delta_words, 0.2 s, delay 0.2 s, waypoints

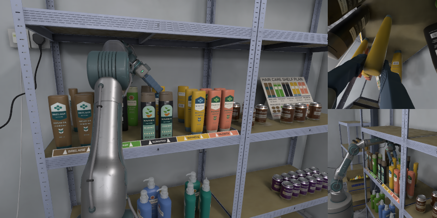R -30 107 910, 66 73 15, -26 3 97, 39. Base. Camera 1333, 0 22 98, 100 -1 0

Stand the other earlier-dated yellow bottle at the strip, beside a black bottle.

R right 83 up 1 near 20 tipaway 1 cw 1 tipleft 1 close 39 B500501500
